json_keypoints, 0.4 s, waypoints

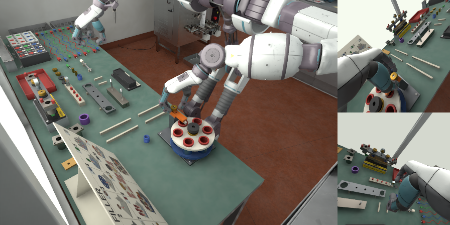R 682 -220 245, 0 0 -100, 97 -26 0, 26, tips 24 26 134, 25 90 136, 9 54 93. L 560 242 132, 4 -2 -100, -92 40 -4, 31, tips 21 -32 153, 33 -84 155, 9 -84 154. Base. Camera 1019 753 710, -48 -57 -67, -78 62 3
{"right": {"points": [681.8, -219.8, 364.9, 659.2, -214.1, 244.9, 703.9, -226.1, 244.9], "thumb": [24.2, 25.7, 133.6], "index": [24.8, 90.3, 135.6], "middle": [8.7, 54.4, 92.6]}, "left": {"points": [555.5, 244.6, 251.6, 536.9, 252.4, 130.6, 583.6, 232.1, 132.9], "thumb": [21.0, -32.4, 153.0], "index": [33.3, -83.8, 154.8], "middle": [9.4, -83.9, 154.2]}, "base": [0.0, 0.0, 0.000]}

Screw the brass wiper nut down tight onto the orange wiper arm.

{"right": {"points": [682.2, -220.1, 365.0, 659.9, -214.4, 245.1, 704.2, -226.3, 245.0], "thumb": [24.2, 26.1, 133.6], "index": [24.8, 90.1, 134.8], "middle": [8.7, 54.7, 92.3]}, "left": {"points": [555.5, 238.2, 252.2, 536.6, 234.2, 131.0, 586.2, 245.6, 133.6], "thumb": [21.3, -32.4, 153.0], "index": [33.3, -83.7, 154.8], "middle": [9.3, -84.0, 154.1]}}
